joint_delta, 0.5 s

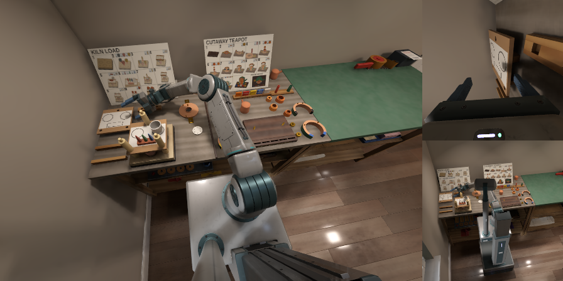R joints -5 73 41 65 49 55 -26, 594 483 914, -26 94 -23, 0 -24 -97, 95. Torso joints 497. Base. Camera -9 139 1493, 51 -9 -86, -17 -99 0

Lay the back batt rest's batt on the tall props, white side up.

R468518503478503480502500 B500500500
